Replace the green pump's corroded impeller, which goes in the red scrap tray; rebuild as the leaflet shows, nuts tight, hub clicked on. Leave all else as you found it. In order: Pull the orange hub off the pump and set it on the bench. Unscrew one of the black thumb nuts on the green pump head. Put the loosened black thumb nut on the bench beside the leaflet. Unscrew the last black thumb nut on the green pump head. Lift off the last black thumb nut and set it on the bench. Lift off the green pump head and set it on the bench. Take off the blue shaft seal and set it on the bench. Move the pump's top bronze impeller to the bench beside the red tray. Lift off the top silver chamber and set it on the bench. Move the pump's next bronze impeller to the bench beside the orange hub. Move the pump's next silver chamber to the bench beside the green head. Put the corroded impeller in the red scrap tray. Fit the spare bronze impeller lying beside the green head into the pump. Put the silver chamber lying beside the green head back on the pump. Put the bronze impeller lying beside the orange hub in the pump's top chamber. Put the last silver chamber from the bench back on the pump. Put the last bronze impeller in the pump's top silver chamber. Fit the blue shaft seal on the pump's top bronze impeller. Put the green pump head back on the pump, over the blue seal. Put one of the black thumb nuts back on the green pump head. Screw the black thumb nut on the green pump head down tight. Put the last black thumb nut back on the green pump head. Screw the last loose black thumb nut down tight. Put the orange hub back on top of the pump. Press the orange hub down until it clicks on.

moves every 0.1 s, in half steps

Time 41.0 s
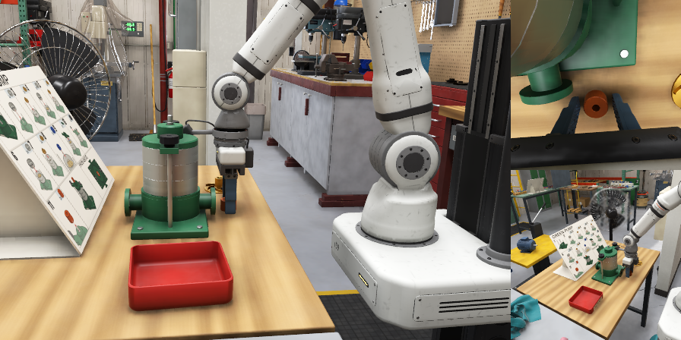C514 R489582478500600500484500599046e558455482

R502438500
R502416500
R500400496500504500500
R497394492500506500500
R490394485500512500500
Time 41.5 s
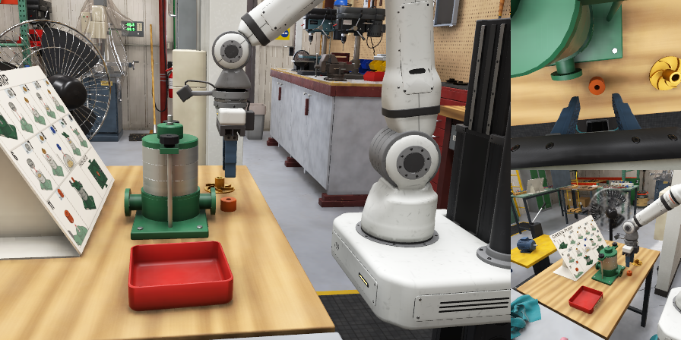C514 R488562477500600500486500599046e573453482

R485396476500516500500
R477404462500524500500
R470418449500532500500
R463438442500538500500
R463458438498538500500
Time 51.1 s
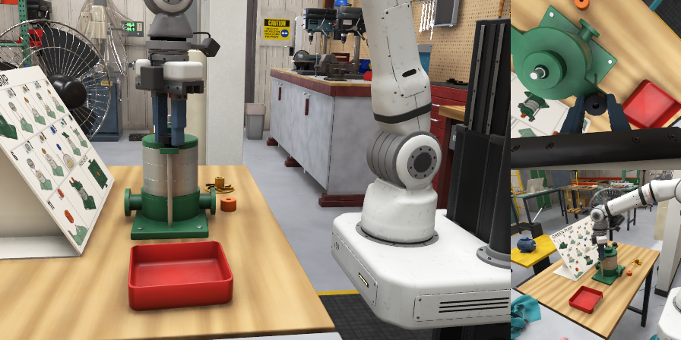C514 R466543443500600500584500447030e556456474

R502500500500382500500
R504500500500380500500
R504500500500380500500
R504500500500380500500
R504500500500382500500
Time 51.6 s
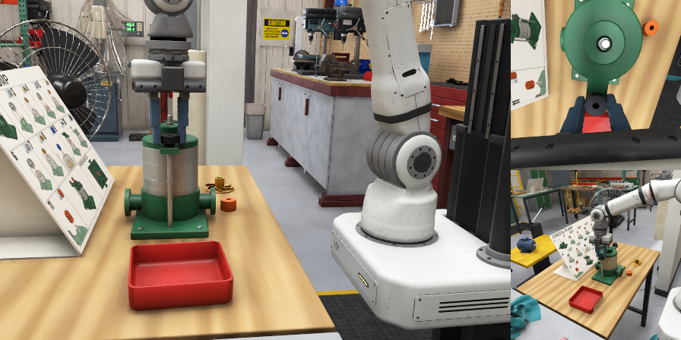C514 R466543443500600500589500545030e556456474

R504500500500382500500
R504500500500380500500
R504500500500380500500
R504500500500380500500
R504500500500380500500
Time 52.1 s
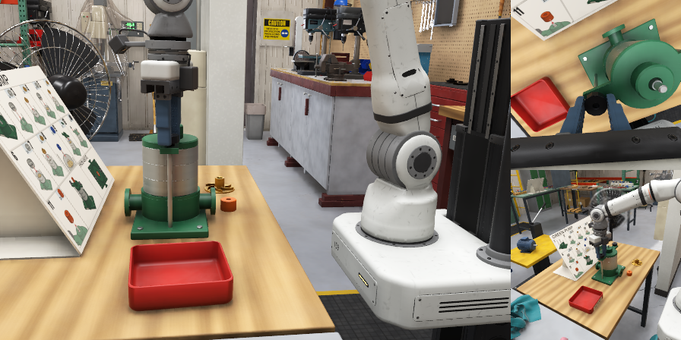C514 R466543443500600500508500600030e556456474

R504500500500380500500
R504500500502380500500
R504500500502380500500
R504500500500380500500
R504500500500382500500
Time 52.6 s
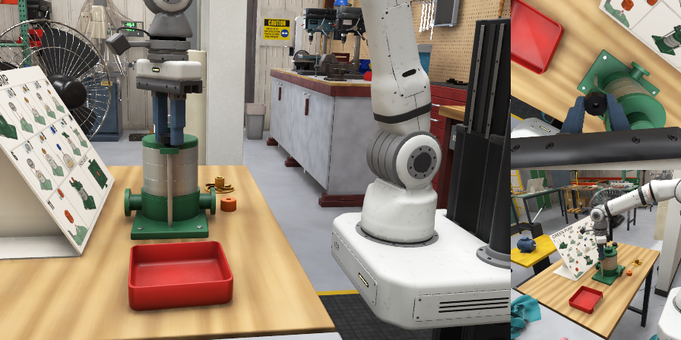C514 R466543442500600500419500558030e556456474

R504500500500382500500
R504500500500380500500
R504500500500380500500
R504500500500380500500
R504500500500380500500
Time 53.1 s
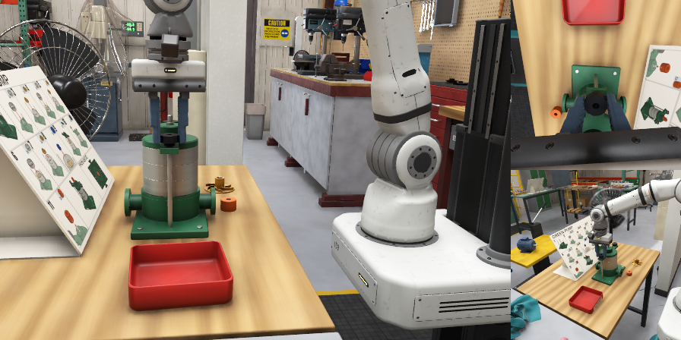C514 R466543442500600500408500460030e556456474

R504500500500380500500
R502500500500380500500
R502500500500380500500
R502500500500380500500
R502500500500388500500
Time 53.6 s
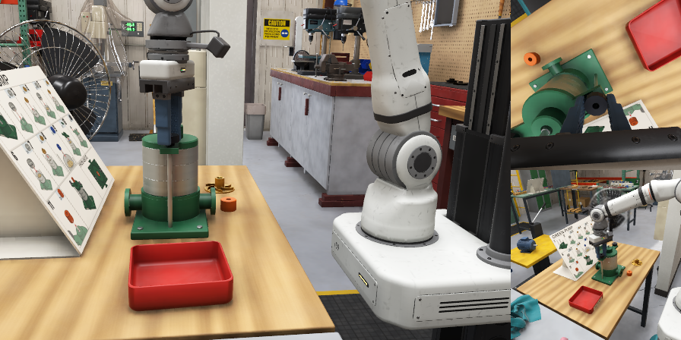C514 R466543443500600500487500401030e556456474

R502500500500426500500
hold
hold
hold
R502500500500500500510
R502500500500500500508
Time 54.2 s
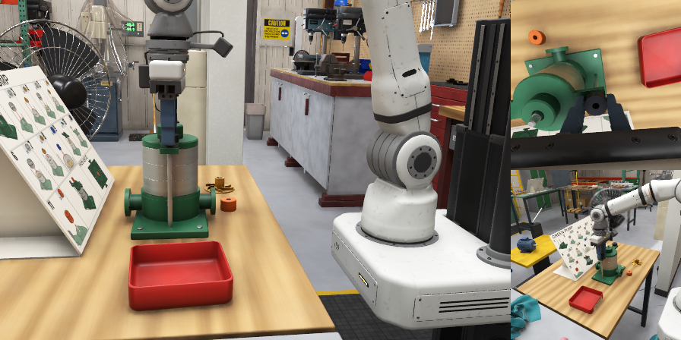C514 R466543443500600500509500400030e556456474

hold
hold
R504500500500524500500
R504500500500568500500
R504500500500604500500
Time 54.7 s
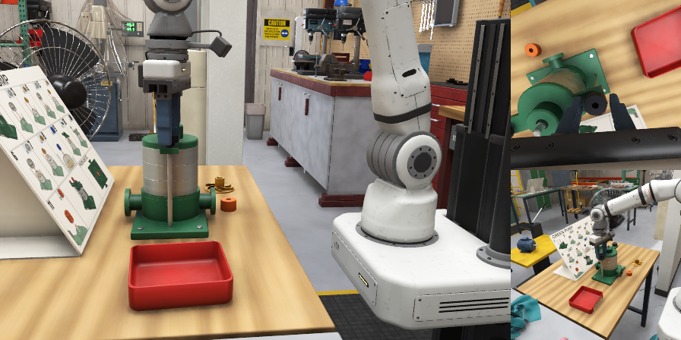C514 R466543442500600500490500401038e556456474

R504502502500618502500
R502502502500620502500
R502500500500620500500
R502500500500620500500
R504500500500618500500
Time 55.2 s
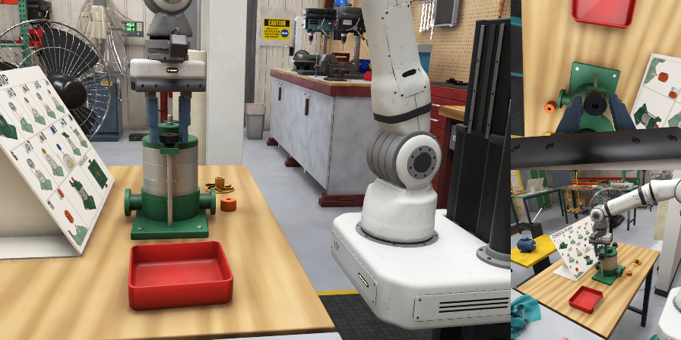C514 R466543442500600500406500466038e556456474

R504500502500618500500
R504500502500620500500
R502502500500620500500
R504500500500620500500
R502500500500620500500
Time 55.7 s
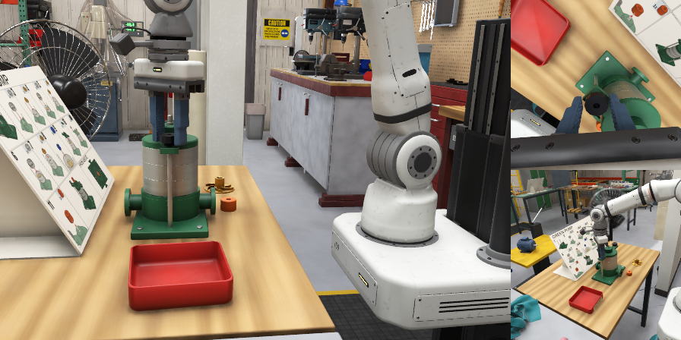C514 R466543442500600500423500563038e556456474

R502500502500620502500
R502500500500618502500
R504500500500618500500
R504500500498620500500
R502502502500620500500
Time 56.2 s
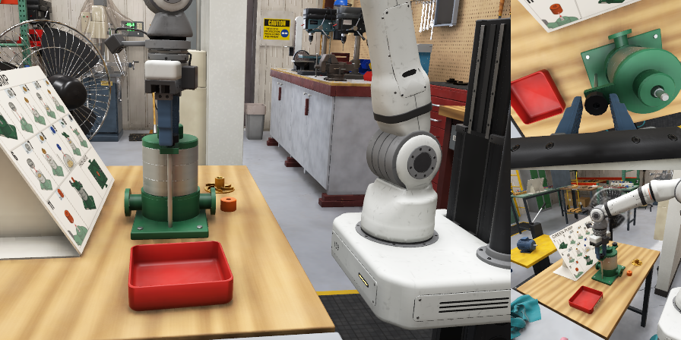C514 R466543442500600500514500599038e556456474

R504500502500620500500
R502500500500618500500
R502500500500618502500
R502500500500620502500
R504502500500620502500
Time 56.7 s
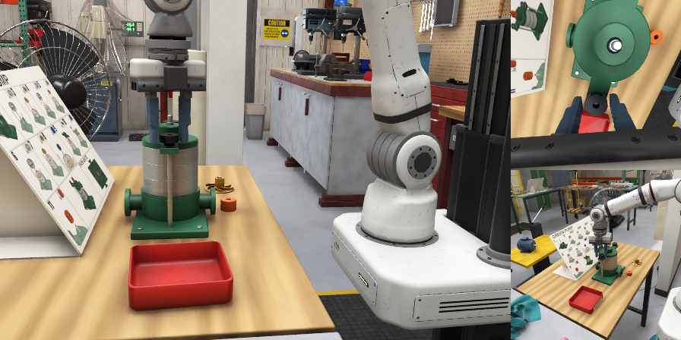C514 R466543442500600500588500548038e556456474

R504502500498620500500
R504500500498620500500
R502500502500620500500
R502500500500618500500
R502500500500618500500
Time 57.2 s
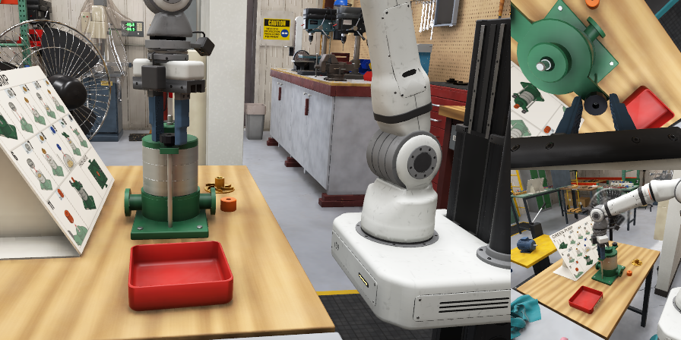C514 R466543442500600500581500441038e556456474

R504500500500594502500
R504500502500552502500
hold
hold
R502502500500500500462
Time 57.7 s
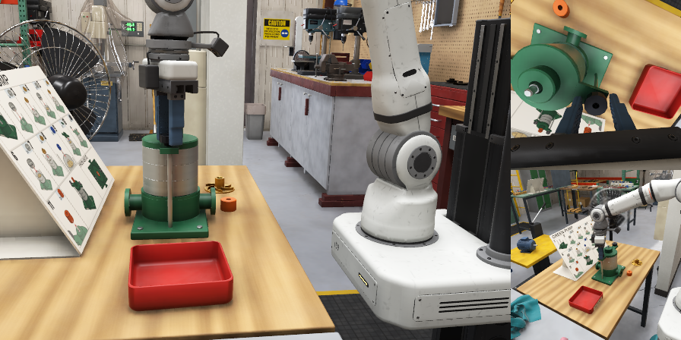C514 R466543443500600500558500418038e556456474

hold
hold
R504500500
R504500500500474500500
R504500500500430500500
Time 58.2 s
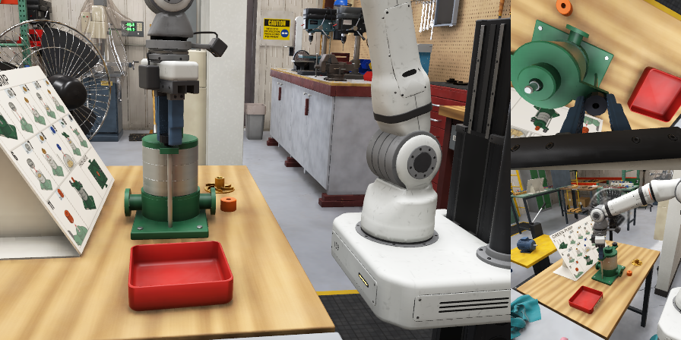C514 R466543442500600500566500425030e556456474

R504500500500396500500
R504500500502384500500
R504500500502382500500
R504500500502380500500
R504500500500380500500
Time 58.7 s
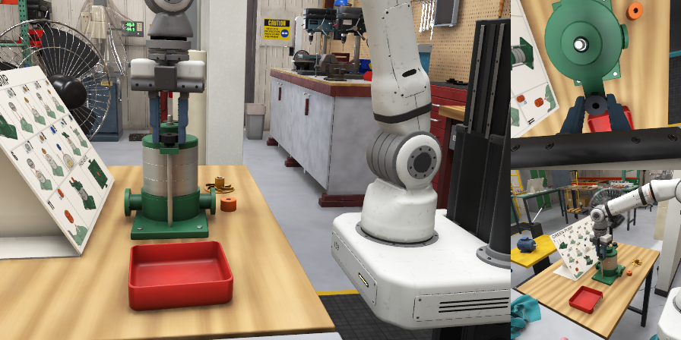C514 R466543442500600500599500515030e556456474

R504500500500380500500
R504500500500380500500
R504500500502380500500
R504500500502380500500
R504500500502380500500
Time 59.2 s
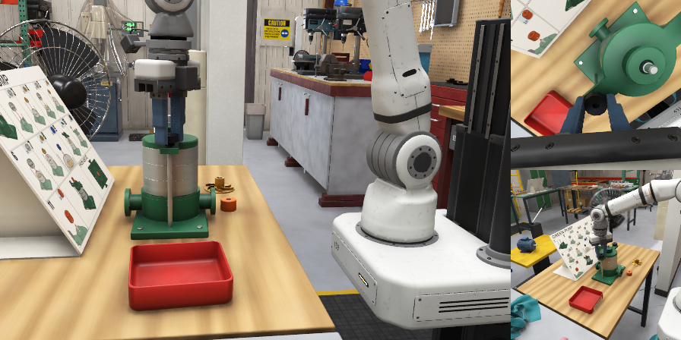C514 R466543443500600500538500593030e556456474

R504500500502380500500
R504500500502380500500
R504500500502382500500
R504500500502382500500
R504500500502380500500
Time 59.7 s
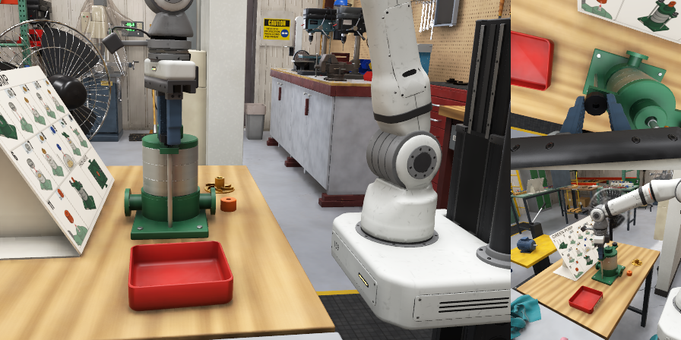C514 R466543443500600499440500580030e556456474

R504500500502380500500
R504500500502380500500
R504500500502380500500
R504500500502380500500
R504500500500380500500
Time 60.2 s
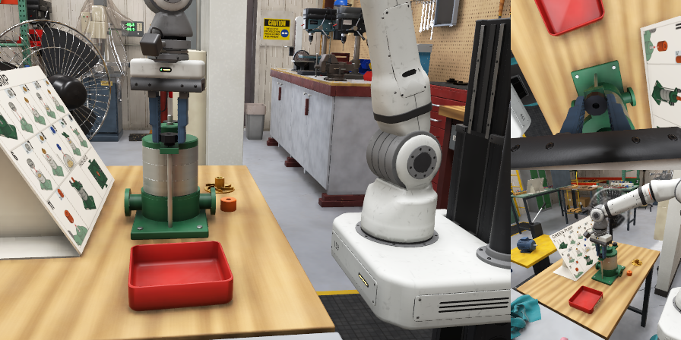C514 R466543443500600500400500490030e556456474

R504500500500380500500
R504500500500380500500
R504500500500382500500
R504500500500382500500
R504500500500380500500
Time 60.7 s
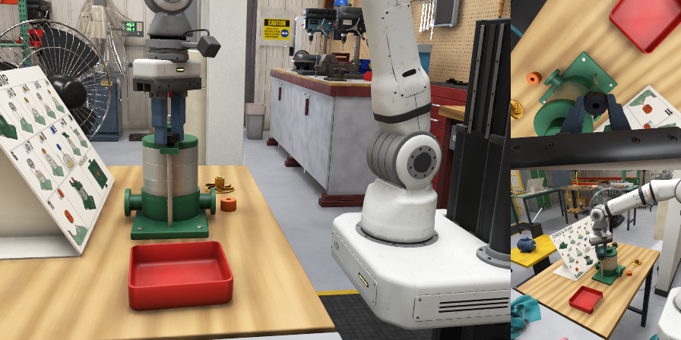C514 R466543443500600500457500410030e556456474

R504500500500380500500
R504500500500404500500
R504500500500448500500
hold
hold
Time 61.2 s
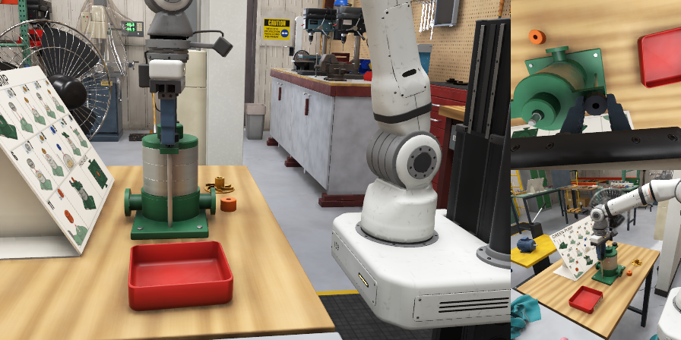C514 R466543443500600500509500400030e556456474

hold
R504500500500500500510
R504500500500500500508
hold
hold
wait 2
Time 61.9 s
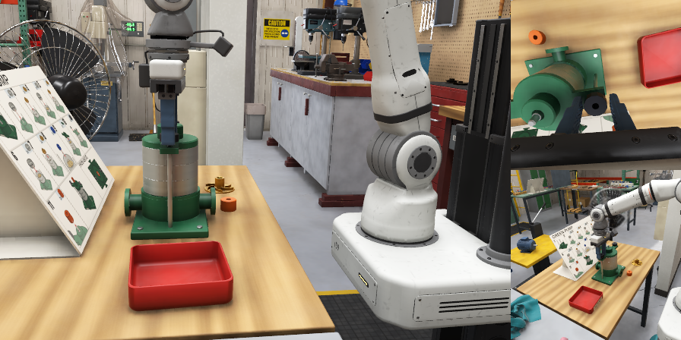C514 R466542442500600500509500400038e556456474

R502500500500526500500
R502500500500568500500
R502500502500604500500
R504500502500618500500
R504500500500620502500
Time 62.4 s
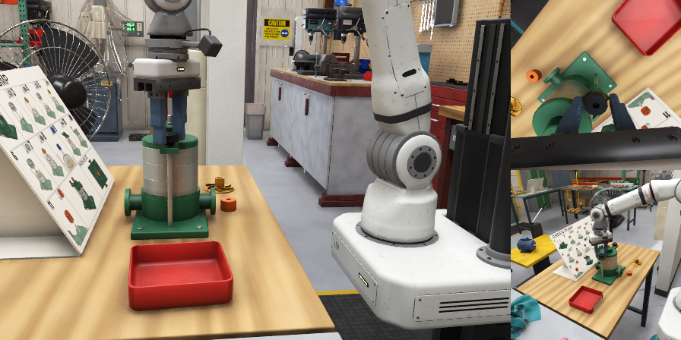C514 R466542443500600500443500418038e556456474

R502500500500618502500
R502500500500618500500
R502502502500620500500
R504502500500620500500
R504500500500620500500
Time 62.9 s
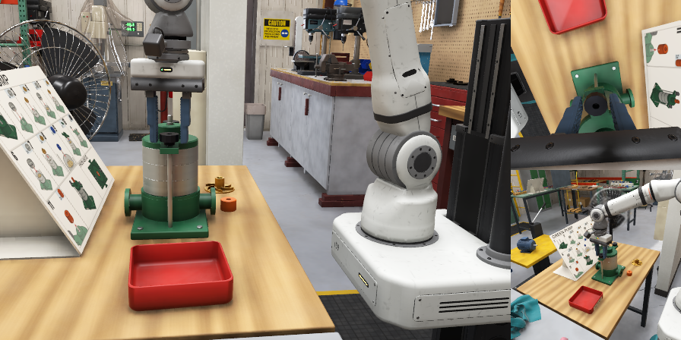C514 R466542442500600500400500507038e556456474

R504500500500620500500
R502500502500620500500
R502500500500618500500
R502500500500618500500
R504502500500620500500
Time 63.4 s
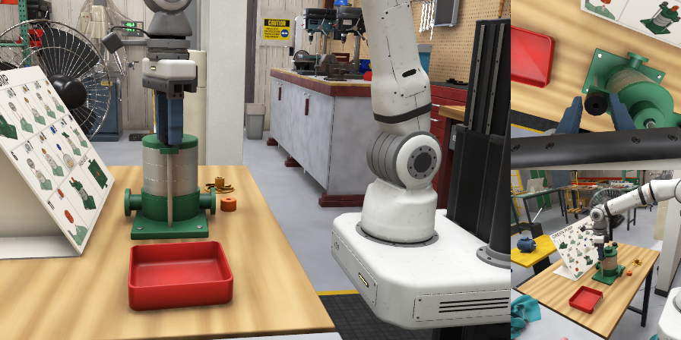C514 R466542442500600500445500584038e556456474

R504500502500620502500
R504500502500620502500
R502500500500620500500
R502502500500620500500
R502500500500618500500
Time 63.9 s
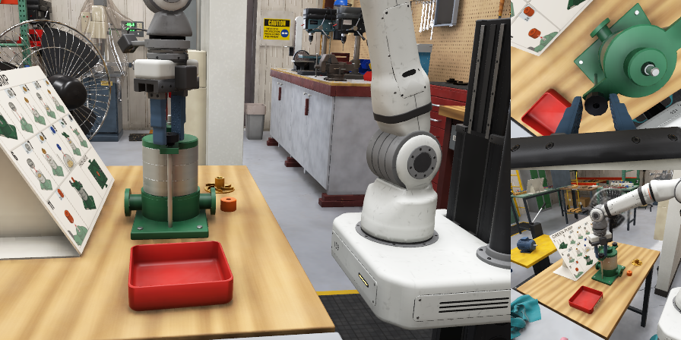C514 R466543442500600500553499585038e555456474

R504500500500618502500
R504500500500620502500
R502500502500620502500
R502500502498620500500
R502500500498620500500
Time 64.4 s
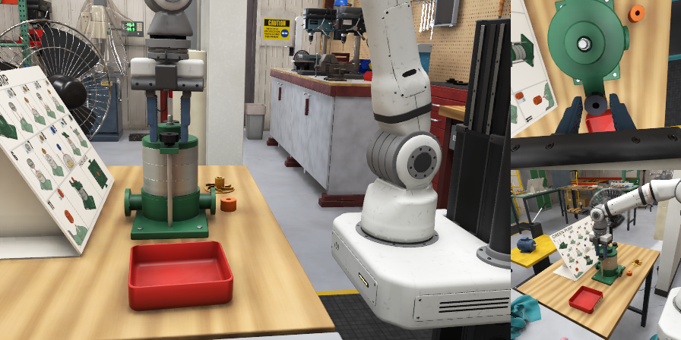C514 R466542443500600500600500509038e556456474

R504502500500620500500
R504500500500618502500
R504500500500618502500
R502500500500594500500
R502502500500552500500
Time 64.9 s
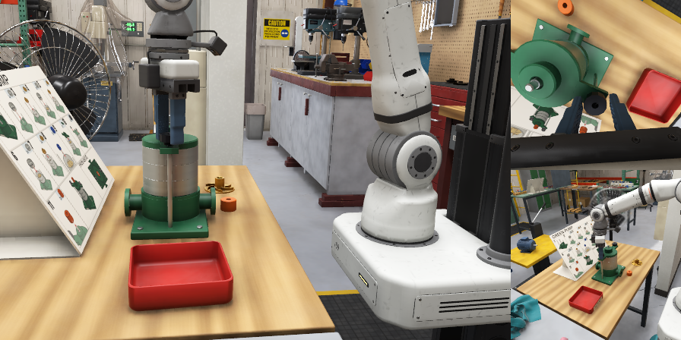C514 R466542442500600500560500420038e556456474

hold
hold
R504500502500498500462
hold
R504500500500500500500
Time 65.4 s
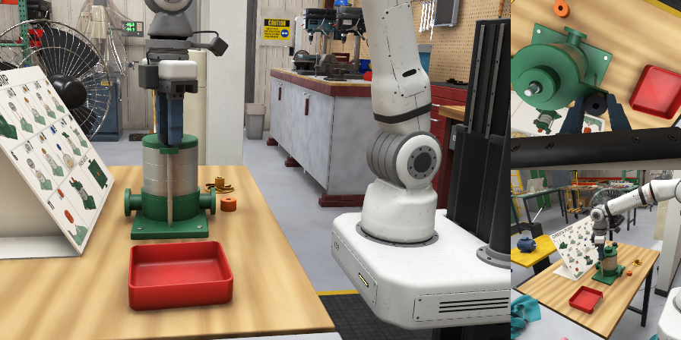C514 R466543443500600500558500418031e556456474

hold
hold
hold
R504500500500476500500
R504500500500432500500
R504498500500396500500
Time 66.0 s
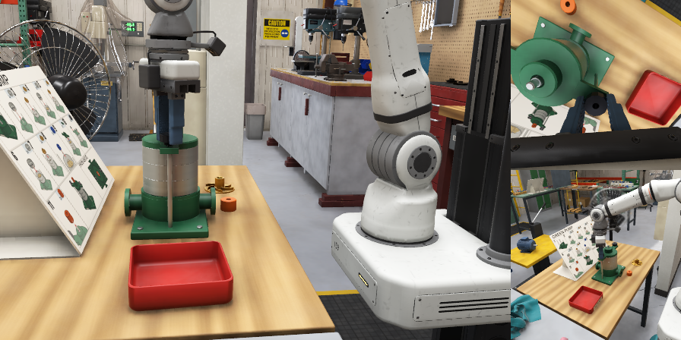C514 R466543443500600500572500431030e556456474

R504498500500382500500
R504498500500380500500
R504498500500380500500
R504498500500380500500
R504500500500380500500
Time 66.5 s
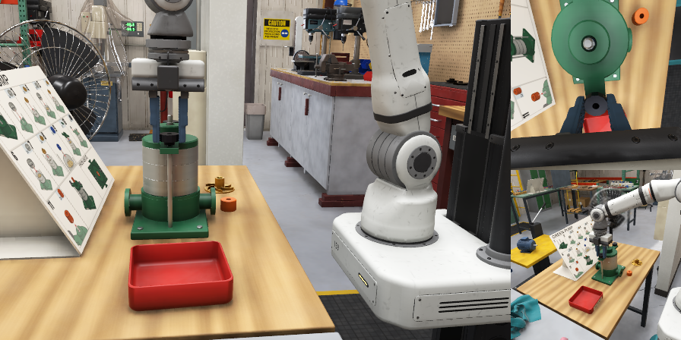C514 R466543443500600500597500526030e556456474

R504500500500380500500
R504500500500382500500
R504500500502382500500
R504498500502380500500
R504498500500380500500
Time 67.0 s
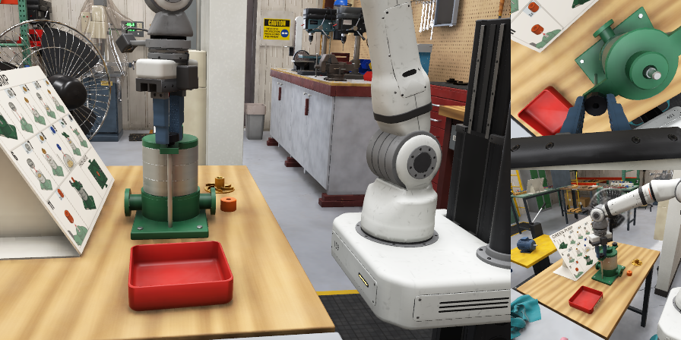C514 R466542443500600500528500596030e556456474

R504498500500380500500
R504498500502380500500
R504498500502380500500
R504498500500382500500
R504500500502382500500
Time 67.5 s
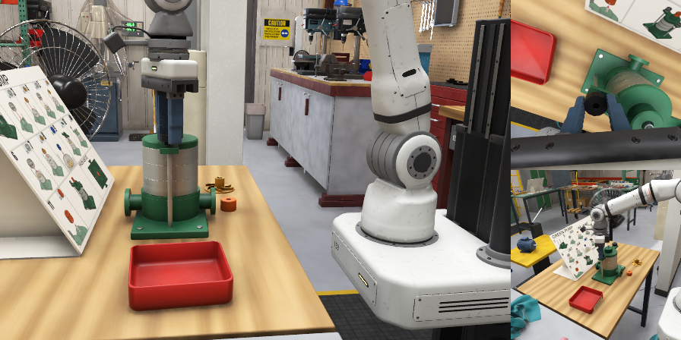C514 R466542442500600500432500574030e556456474

R504500500502380500500
R504500500500380500500
R504500500500380500500
R504500500500380500500
R504498500500380500500
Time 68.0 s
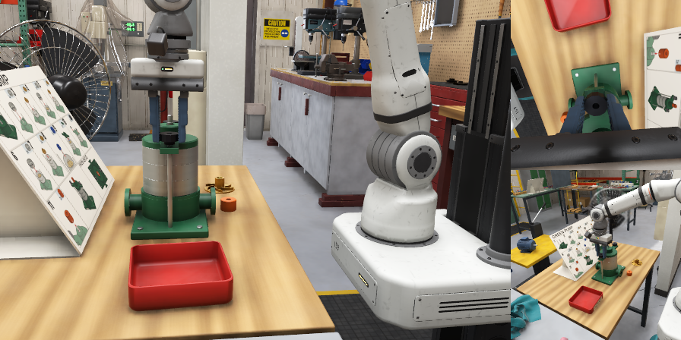C514 R466542442500600500402500480030e556456474

R504498500500380500500
R504498500500380500500
R504498500500382500500
R504498500500382500500
R504498500500380500500
